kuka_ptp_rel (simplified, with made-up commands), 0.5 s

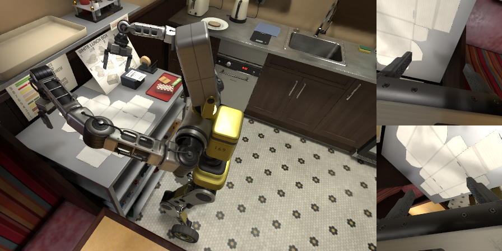R joints 119 37 -111 64 -48 80 -121, 564 -199 270, 13 43 -89, -55 -72 -42, 110. L joints 110 15 -98 40 103 -99 22, 604 179 256, 9 0 -100, 6 100 0, 110. Torso joints 401. Base. Camera -33 612 938, 14 -64 -75, -95 -30 9

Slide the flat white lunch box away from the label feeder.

R: PTP_REL {A1 -1.77, A2 -2.97, A3 1.94, A4 -5.36, A5 -12.98, A6 12.42, A7 -19.21}
L: PTP_REL {A1 0.00, A2 -0.05, A3 0.00, A4 -0.12, A5 0.00, A6 -0.03, A7 -0.06}
